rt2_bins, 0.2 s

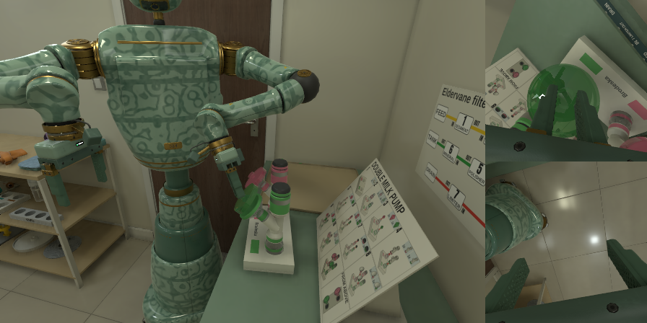R 419 -198 1090, -1 1 -100, 87 -50 -1, 94. L 415 161 1017, 41 26 -88, -91 3 -42, 22. Base. Camera 976 12 1366, -88 25 -40, 27 96 0

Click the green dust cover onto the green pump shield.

0 128 128 128 128 128 128 36 128 122 122 136 123 127 255 128 128 128
